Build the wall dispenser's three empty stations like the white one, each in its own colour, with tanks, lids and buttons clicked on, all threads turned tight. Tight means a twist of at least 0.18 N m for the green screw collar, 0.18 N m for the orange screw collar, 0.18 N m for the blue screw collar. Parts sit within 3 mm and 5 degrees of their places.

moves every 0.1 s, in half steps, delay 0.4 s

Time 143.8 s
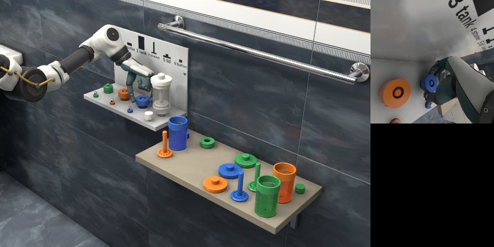C527 R470666618503597474599500513044t513517624i524576625m506575625r490540560l478539554e394633565

R495496496502380499500r500500502
R495496496501384502500r500500502
R495496496501388502500l500500502
R496494495501392502500
R498496494501394502500t500505500i500495500m500495500l500500502
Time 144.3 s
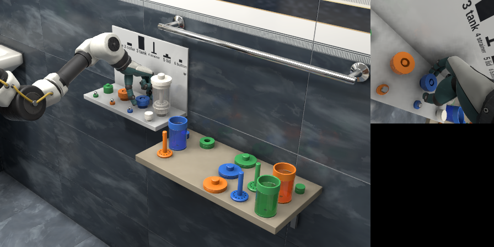C527 R470666617520596483562501578051t515514624i524580625m506580625r490541564l479539557e396640549

R501494494501396502500
R502494496501402502500t500505500i500495500
R500494497502436503500t500504500i500499500m500495500
R496494498501480502500t500502500i500499500m500499500
R494494499500534500500t500508499i500497499m500497499r500500499l500500498
